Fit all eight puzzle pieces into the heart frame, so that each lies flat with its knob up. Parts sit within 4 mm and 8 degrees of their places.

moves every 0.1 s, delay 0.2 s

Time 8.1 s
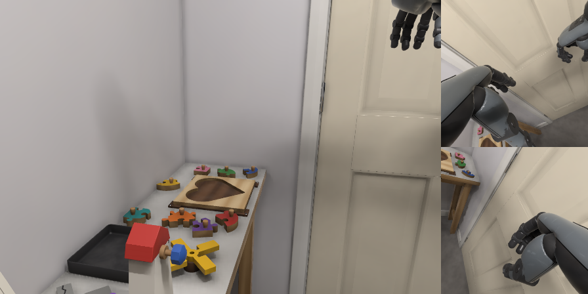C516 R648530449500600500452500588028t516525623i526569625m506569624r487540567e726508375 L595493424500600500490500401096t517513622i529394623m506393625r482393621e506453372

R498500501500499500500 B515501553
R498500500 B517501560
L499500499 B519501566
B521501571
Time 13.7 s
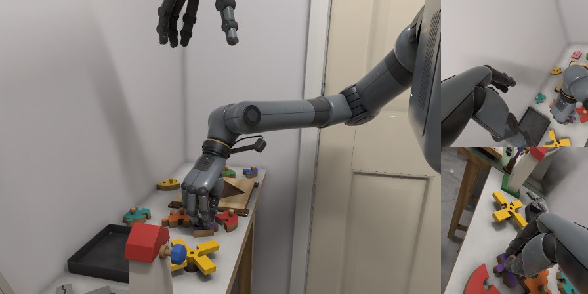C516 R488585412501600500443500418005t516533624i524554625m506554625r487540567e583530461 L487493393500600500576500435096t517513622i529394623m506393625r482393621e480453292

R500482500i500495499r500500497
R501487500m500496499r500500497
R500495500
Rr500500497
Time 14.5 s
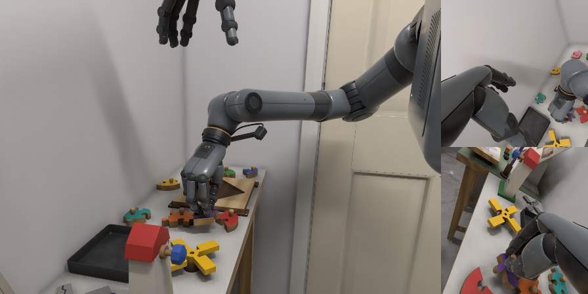C516 R488578412500600500443500418003t517535623i524553625m506554625r487540560e583528463 L487493393500600500576500435096t517513622i529394623m506393625r482393621e480453292

R508486533498491500500
R511492545498487500500
R512497553497485500500r500502499
R513499556497484500500
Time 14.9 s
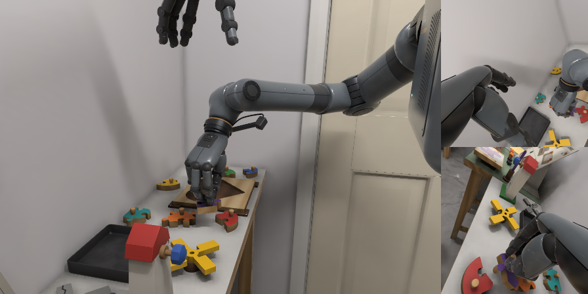C516 R491573422500600498451498413002t517535623i524553625m506554625r487541557e586522467 L487493393500600500576500435096t517513622i529394623m506393625r482393621e480453292

R513500555497484500500
R511502550497486501500
R508506538498490500500
R506511526499493500500
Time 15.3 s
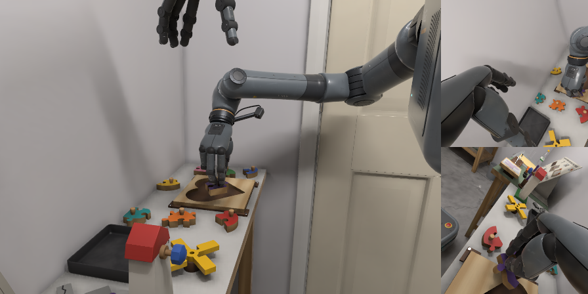C516 R497572445500600494472494404002t517535623i524553625m506554625r486543556e587518469 L487493394500600500576500435096t517513622i529394623m506393625r482393621e480453292

R504516512
R501517503
R500511500
hold
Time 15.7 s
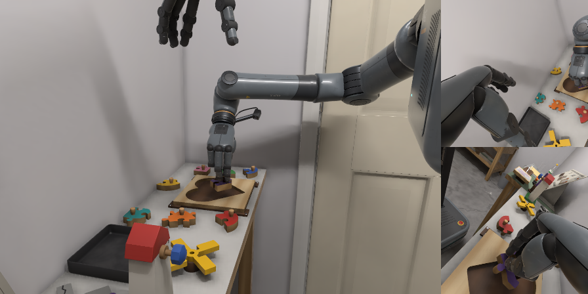C516 R499578454500600492480492402002t517535623i524553625m506554625r486543556e586520468 L487493394500600500576500435096t517513622i529394623m506393625r482393621e480453292

hold
R500500500500499500500
hold
hold
R500500500
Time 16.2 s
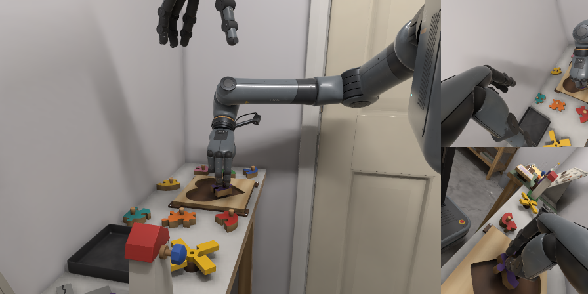C516 R499580454500600492481492402002t517535623i524553625m506554625r486543556e585520468 L487493393500600500576500435096t517513622i529394623m506393625r482393621e480453292

R500502501499500501500
R500503503498499503500
R500504503498499503500
R500504502
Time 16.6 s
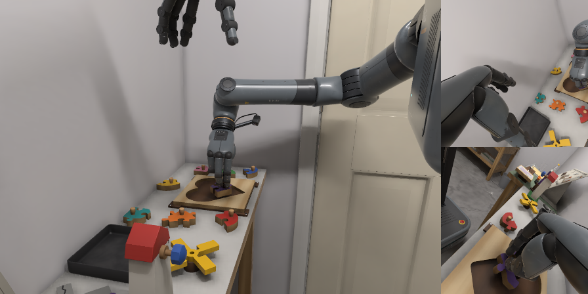C516 R499580454498600491482490402002t517535623i524553625m506554625r486543556e585520468 L487493393500600500576500435096t517513622i529394623m506393625r482393621e480453292

R500504500
R501504500
R501504499
R500505499
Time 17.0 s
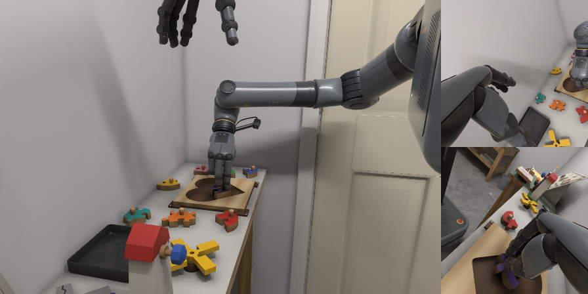C516 R499582455497599490482489402002t517535623i524553625m506554625r486543556e585521467 L487493393500600500576500435096t517513622i529394623m506393625r482393621e480453292

R500504499500501500500
hold
hold
R500501500t500506498i500496498
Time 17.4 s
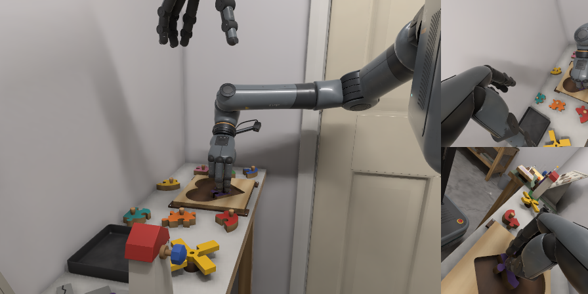C516 R499584454497599490481489402002t517535623i524553625m506554625r486543556e585522467 L487493393500600500576500435096t517513622i529394623m506393625r482393621e480453292

Rt500503499i500498499m500499499
R500501500t500499500i500501500m500501500
Rt500499500
Rt500498500i500502500m500502500
R500499500t500498500i500503500m500503500
R500491500t500495500i501505500m500506500
R499483499500499500500t500490501i501514500m500513500r500499504
R494481492501495500500r500499505
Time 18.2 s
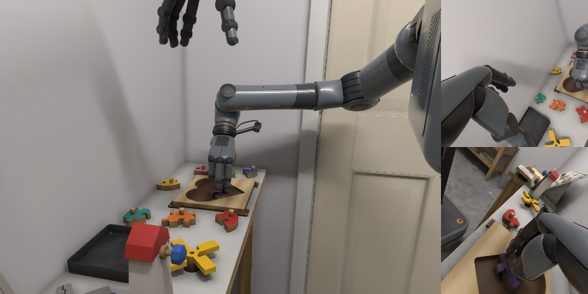C516 R499584454497599490481489402008t516532623i524556625m506557624r486543556e586522467 L487493393500600500576500435096t517513622i529394623m506393625r482393621e480453292

R487484482502489500500t500495500r500499505
R475490469503481501500t501500500r500499505
R466494459505474501500t500501500r500499505
R461498454506470500500r500499504
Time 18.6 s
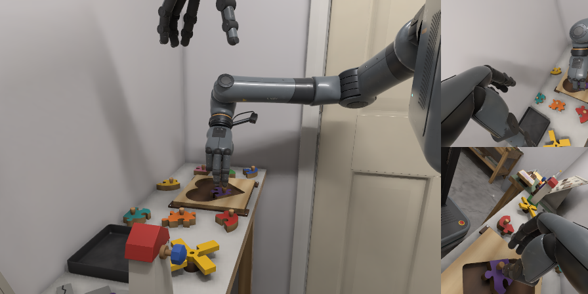C516 R495576450497600491493491401029t516523623i526569625m506569624r487542561e577520466 L487493394500600500576500435096t517513622i529394623m506393625r482393621e480453292

R463500456506471499500r500499503e437491469
R472504465504478499500
R482507476503485500500
R492506489
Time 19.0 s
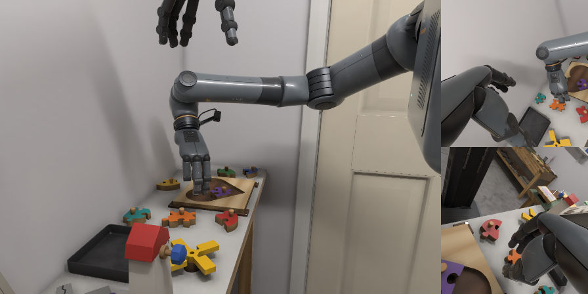C516 R478576430501600498536498407029t516524624i526569625m506569625r487540566e552518455 L487493393500600500576500435096t517513622i529394623m506393625r482393621e480453292

R498502497500498501500
hold
R500500500500500500500
hold
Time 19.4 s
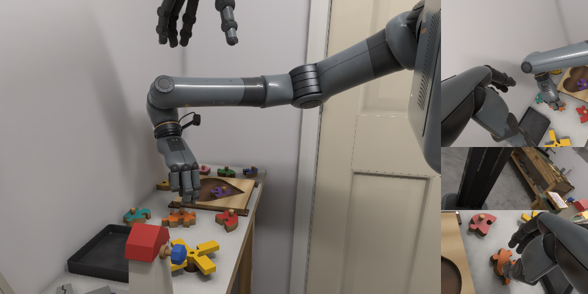C516 R476578427500600499543499410029t516524624i526569625m506569625r487540567e548518451 L487493393500600500576500435096t517513622i529394623m506393625r482393621e480453292

R500500500
R500501500t500503500i500497500m500497500
R496507500t500505500i499494500m500495500
R492513499t500505500m500495500
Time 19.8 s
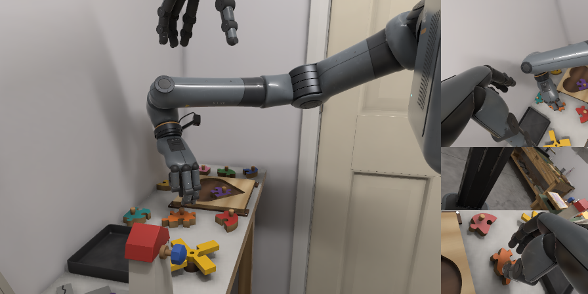C516 R476578427500600499543499410029t516524624i526569625m506569625r487540567e548518451 L487493393500600500576500435096t517513622i529394623m506393625r482393621e480453292

R493515498501500500500t500505500i499494500m500495500
R497513499t500504500i499494500m500495500
R500509499t500504500i499494500m500495500
R501505500t500504500i499494500m500495500
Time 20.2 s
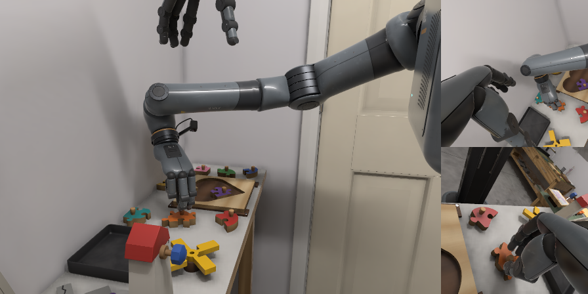C516 R473584427501600500543500410016t517530624i525563625m506563625r487540567e544519447 L487493393500600500576500435096t517513622i529394623m506393625r482393621e480453292

Rt500505500i499494500m500495500
Rt500505500i499493500m500495500
Rt500505500m500495500
Rt501503499i500497498m500499499
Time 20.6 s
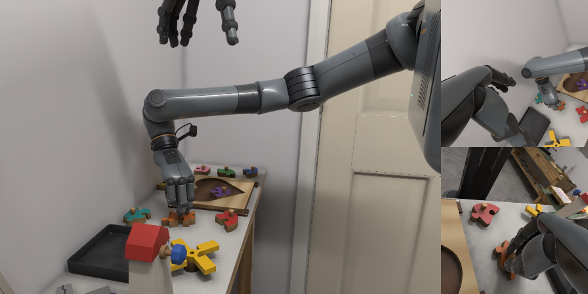C516 R473585427500600500543500410006t517534624i524556625m506557625r487540567e544519447 L487493394500600500576500435096t517513622i529394623m506393625r482393621e480453292

Rt501507498i500496498m500498498r500500498
R500500500t501510496i500496497m500497497r500500497
R500496500m500496498
R501490500t501510497i500494498m500494498r500500497
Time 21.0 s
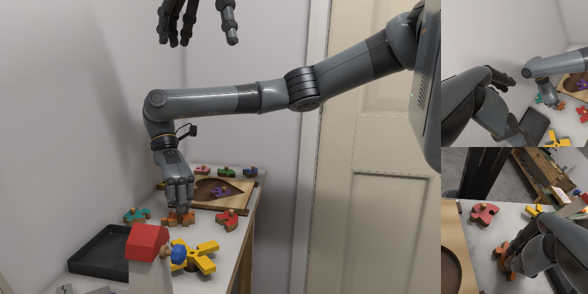C516 R473585427500600500543500410003t517536624i524553625m506556624r487540565e544519447 L487493393500600500576500435096t517513622i529394623m506393625r482393621e480453292

R504484499r500500497
R505482499
R503487499r500500497
R501495500
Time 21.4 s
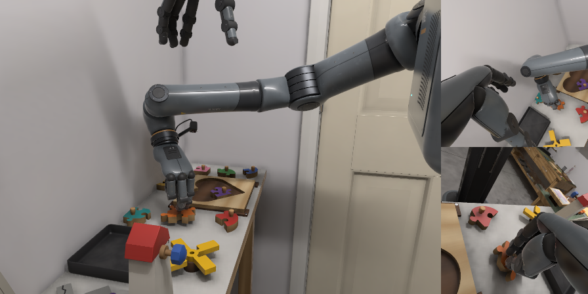C516 R474581426500600500543500410002t517536623i524553625m506556625r487540562e546518449 L487493393500600500576500435096t517513622i529394623m506393625r482393621e480453292

hold
Ri500496498r500501497
R501498500500501500500
R502488502500506500500
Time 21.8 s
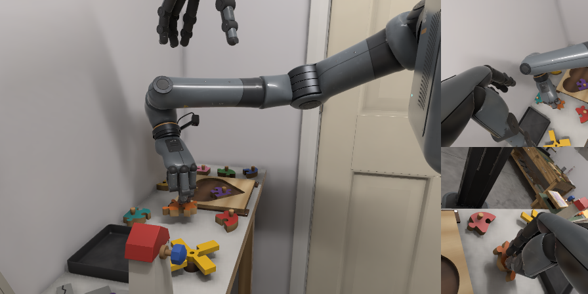C516 R475579427500600500543500409002t517536623i524553625m506556625r487541559e547518450 L487493393500600500576500435096t517513622i529394623m506393625r482393621e480453292

R502478505500513501500
R504481509501523502500r500502499
R506489512502532502500e535503525
R507496515501538503500e543505525
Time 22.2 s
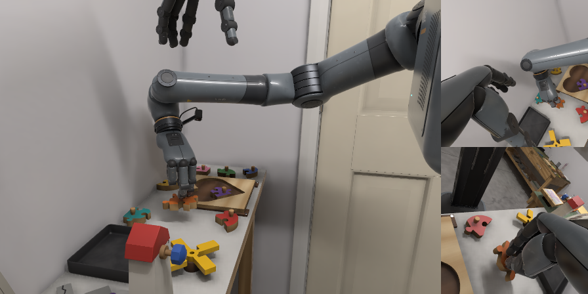C516 R475572428499600501530501405002t517536623i524553624m506556625r487541557e553518456 L487493393500600500576500435096t517513622i529394623m506393625r482393621e480453292

R506499516501541504500
R507501516501542505500
R506500516500542505500
R506500516500542506500
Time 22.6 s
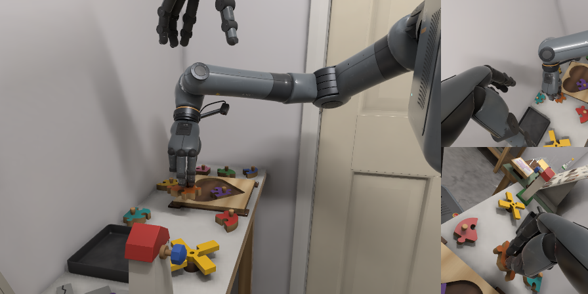C516 R478571435497600505474504404002t517536623i524553624m506556625r486543556e572521464 L487493394500600500576500435096t517513622i529394623m506393625r482393621e480453292

R506501516500541506500
R507501516499541507500
R506500516499542507500
R506500516499542508500e530526484
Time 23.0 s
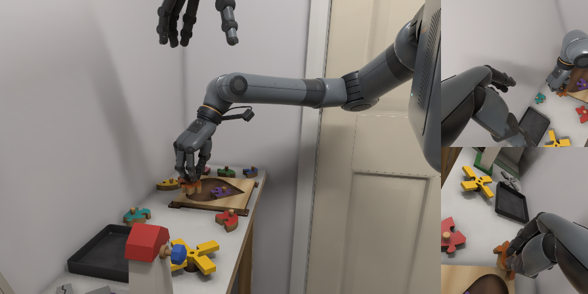C516 R480571442493599509422500437002t517536623i524553624m506556625r486543556e591524467 L487493393500600500576500435096t517513622i529394623m506393625r482393621e480453292

R506501515499541508500e524534476
R506501516498541508500e518537470
R505500517498542508500
R505501517498542508500
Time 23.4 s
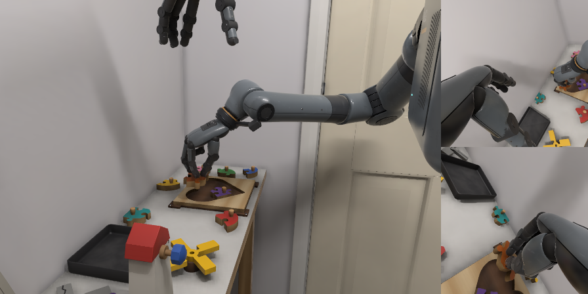C516 R483571449488599512401489493002t517536623i524553624m506556625r486543556e601536458 L487493393500600500576500435096t517513622i529394623m506393625r482393621e480453292

R506502516498542509500
R506502516497540509500
R505503514497535508500
R504507510498527506500
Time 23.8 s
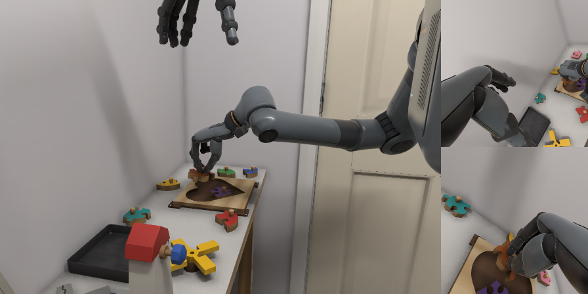C516 R486570456484597516417478551002t517536623i524553624m506556625r486543556e601549442 L487493393500600500576500435096t517513622i529394623m506393625r482393621e480453292

R502510507499518503500e493507486
R501514504499510501500e497503493
R500515501
R501511499
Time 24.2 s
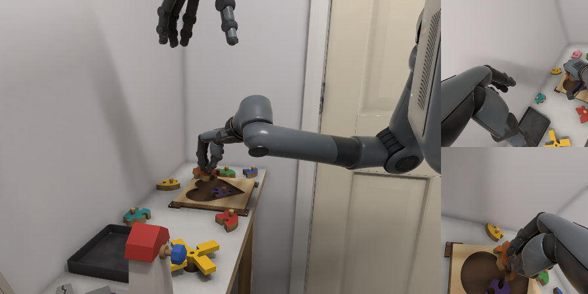C516 R487573460482597519442474577002t517536623i524553624m506556625r486543556e598553435 L487493393500600500576500435096t517513622i529394623m506393625r482393621e480453292

R500503499501500500500i500496499m500493496
R500500500
hold
Rt500507498i500497499m500496498
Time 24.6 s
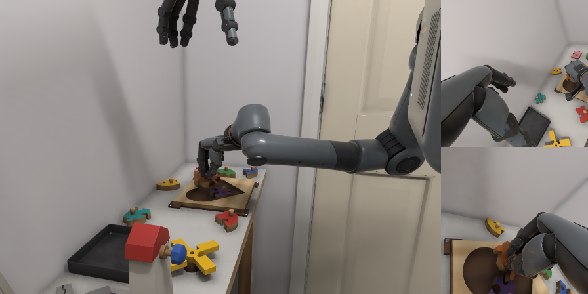C516 R487577460482596519443474578002t517536623i524553625m506556625r486543556e599553434 L487493393500600500576500435096t517513622i529394623m506393625r482393621e480453292

R500502499503498498500r500499501
R501504498506497497500
R501505498505499497500m500495498
R500504499
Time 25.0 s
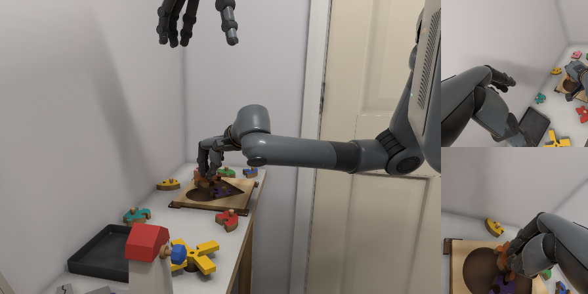C516 R487577460484596522441473576002t517536624i524553625m506556624r486543557e599553435 L487493393500600500576500435096t517513622i529394623m506393625r482393621e480453292

R499503500500501500500
R500504500499501501500
R500504500
R500504500500501500500
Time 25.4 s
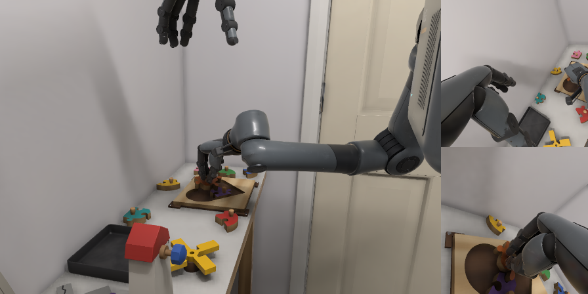C516 R487579460485596525441472575002t517536624i524553625m506556625r487542557e598553434 L487493393500600500576500435096t517513622i529394623m506393625r482393621e480453292

R500504500500502500500
R500504500499501499500
R499504501496500496500
R498503502494499493500
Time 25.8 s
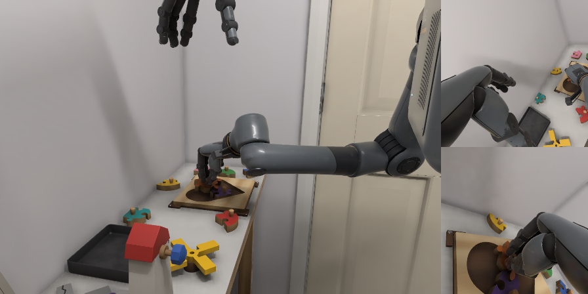C516 R487581460485596524442472577002t517536623i524553625m506556625r487542557e598554434 L487493393500600500576500435096t517513622i529394623m506393625r482393621e480453292

R497503503493499492500
R497503503492499492500
R497503503493500493500
R496503503494500494500
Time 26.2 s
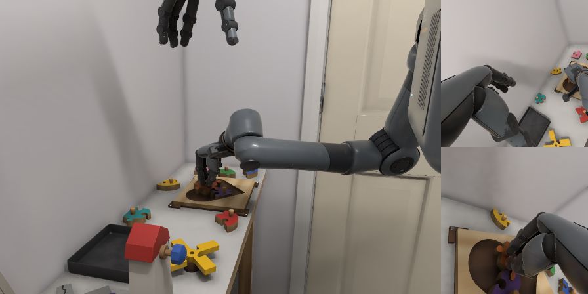C516 R487583461496599514439487578002t516536623i524553625m506556625r487542557e593553435 L487493393500600500576500435096t517513622i529394623m506393625r482393621e480453292

R497503502496500496500
hold
R500500500500500499500
hold
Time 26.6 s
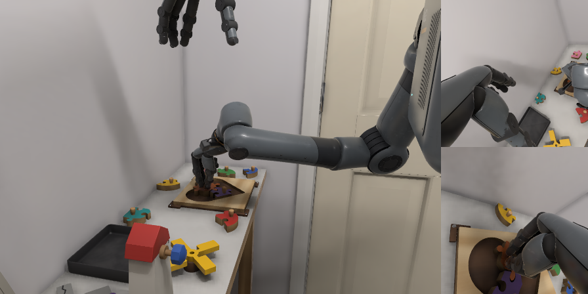C516 R486584461502600507439495579002t516536624i524553625m506556625r487542557e589553435 L487493393500600500576500435096t517513622i529394623m506393625r482393621e480453292

R500501500t500506498i500498499r500500501
Rt500503499i500499500m500498499
Rt500499500i500501500m500501500r500500499
R500501500i500501500r500500499
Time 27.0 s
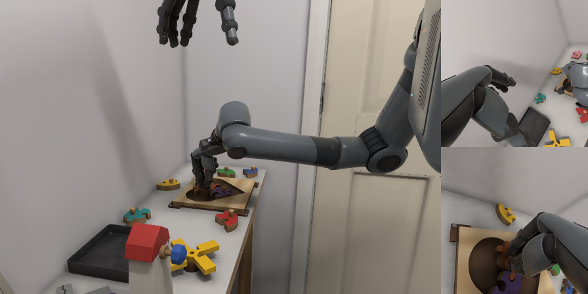C516 R486584461502600508438495579002t516536623i524553625m506556625r487542558e589553435 L487493393500600500576500435096t517513622i529394623m506393625r482393621e480453292

Rt500498500i500502500m500502500
Rt500498500i500503500m500502500
Rt500496500i500504500m500504500
R501494500t500490500i501513500m500509500r500499504
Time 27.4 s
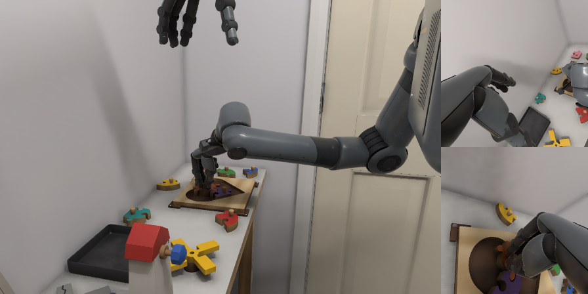C516 R486584461502600508438495579007t516534624i524555625m506558625r487542557e589553435 L487493393500600500576500435096t517513622i529394623m506393625r482393621e480453292

R501485500t501486500i501513500m500510500r500499505e498498505
R501481504500504501500t501492500r500500506e496497505
R503483511500510501500t500498500r500499506
R507487521499518501500t500502500i500501500
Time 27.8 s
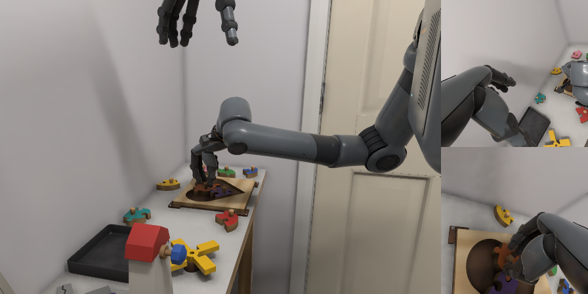C516 R486580462502600508440495580029t517522624i525568625m506568625r487541561e588552437 L487493393500600500576500435096t517513622i529394623m506393625r482393621e480453292

R511492530498527502500r500499503
R513497537498533502500
R514499541499537502500r500500501
R515500543499539502500
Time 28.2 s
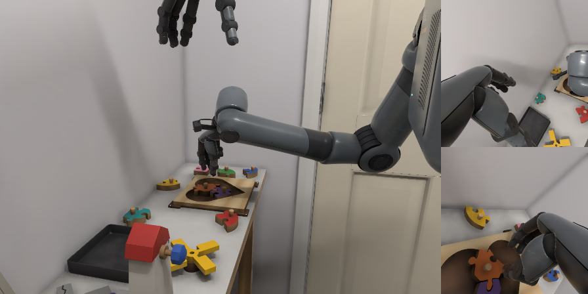C516 R491576474501600504473496596029t517524624i526569625m506569625r487540566e583552435 L487493393500600500576500435096t517513622i529394623m506393625r482393621e480453292

R515499543499539502500e474491504
R514499541499537501500
R513500539499534501500
R511504530499527500500
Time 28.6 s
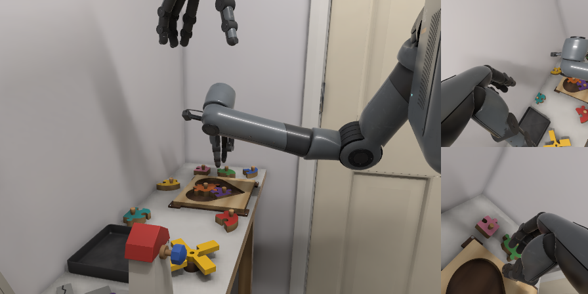C516 R497576491500600502529498596029t517524624i526569625m506569625r487540567e572549436 L487493393500600500576500435096t517513622i529394623m506393625r482393621e480453292

R508507521499519500500
R504506511500511500500
hold
hold
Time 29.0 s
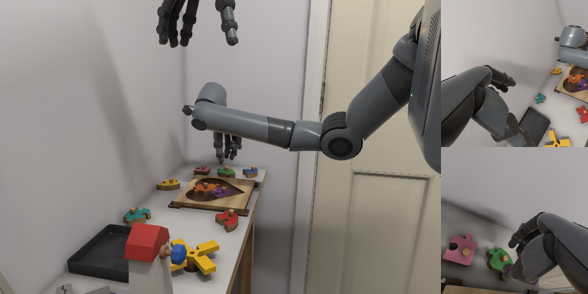C516 R501578501500600500557500582029t517524624i526569625m506569625r487540567e565544437 L487493394500600500576500435096t517513622i529394623m506393625r482393621e480453292

R500508502500500500500t500501500i500499500m500498500
R500516503499501500500t500505500i500495500m500494500
R500517502
R500513501t500505500i499495500m500494500
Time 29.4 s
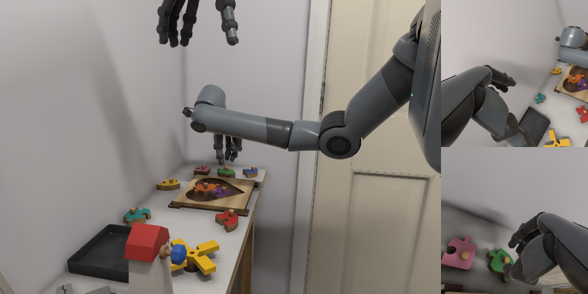C516 R501583502500600499558501582023t517527624i525567625m506566625r487540567e564544437 L487493393500600500576500435096t517513622i529394623m506393625r482393621e480453292

R500508500t500504500i499495500m500494500
R501504499t500504500i499495500m500494500
Rt500504500i499494500m500494500
R500500500t500504500i499494500m500494500
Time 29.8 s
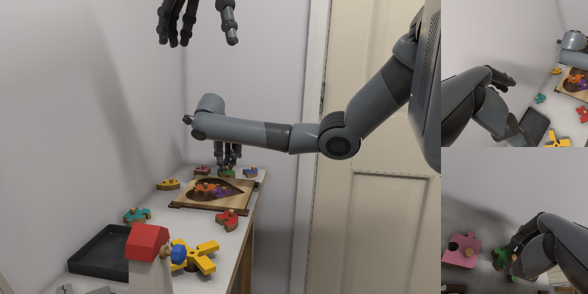C516 R501586502500600499558501582013t517531624i525561625m506560625r487540567e564545437 L487493393500600500576500435096t517513622i529394623m506393625r482393621e480453292

Rt500504500i499494500m500494500
Rt500505500i499494500m500497499
Rt500503499i500498499
Rt500507497i500497498m500496497r500500498
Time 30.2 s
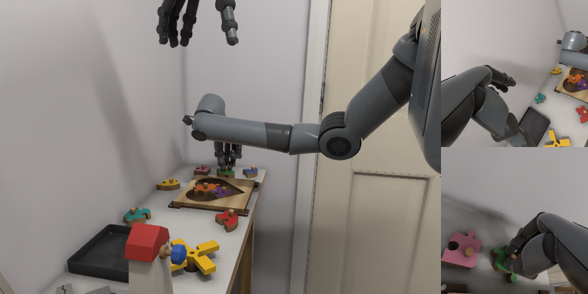C516 R501586502500600499558501582004t517534624i524555625m506555626r487540567e564545437 L487493393500600500576500435096t517513622i529394623m506393625r482393621e480453292

R500496500i500498498r500500497
R500491500t500508498i500496499m500495498
R500484500r500500497
R501481500t500507499r500500497
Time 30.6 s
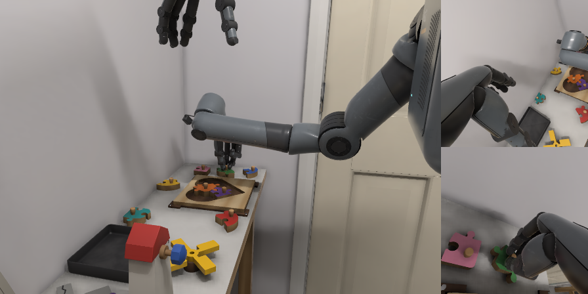C516 R501584502500600499558501582003t517535623i524555625m506554625r487540564e564544437 L487493394500600500576500435096t517513622i529394623m506393625r482393621e480453292

R500487500
R500495500r500500497
hold
hold
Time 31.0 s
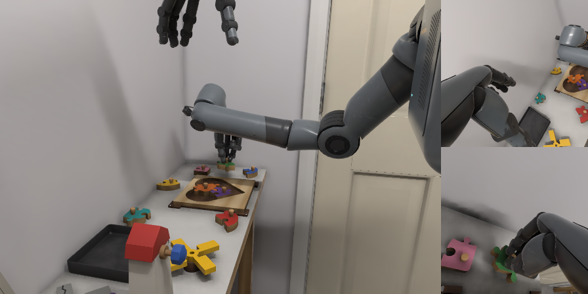C516 R501579502500600499558501582003t517535624i524555625m506554625r487540561e564544437 L487493393500600500576500435096t517513622i529394623m506393625r482393621e480453292

R500487497500494500500t501507498r500501499
R499476494500486500500
R498479490499476501500e523507506
R498489486498467502500t501508497r500501499
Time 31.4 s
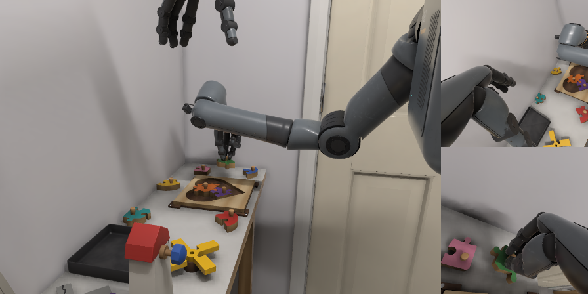C516 R501573500500600499546501589003t517535624i524555625m506554625r487541559e566545438 L487493393500600500576500435096t517513622i529394623m506393625r482393621e480453292

R498496484499461502500t501509497i500496498m500495498r500501498
R497499483499458503500t501510497i500495498m500494498
R496501482499457503500
R496501482499457503500e539502507
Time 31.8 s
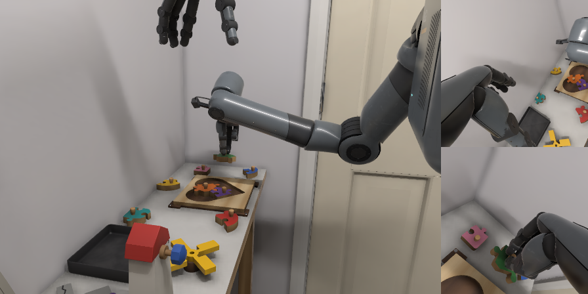C516 R499571493498600497489503599002t517536623i524555625m506554625r487542557e581549439 L487493394500600500576500435096t517513622i529394623m506393625r482393621e480453292

R497501482499456504500t500509497r500501499
R497500483500456504500
R497500483500457505500
R497500483500457505500
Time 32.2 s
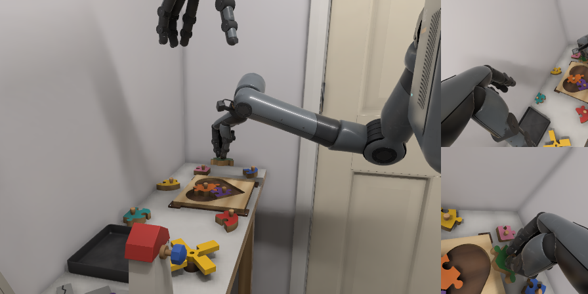C516 R497571487496600495438501578002t517536623i524555625m506554625r486543556e596549442 L487493393500600500576500435096t517513622i529394623m506393625r482393621e480453292

R497500483500457505500
R496500484500457505500
R496500484500457505500
R496500484501457506500
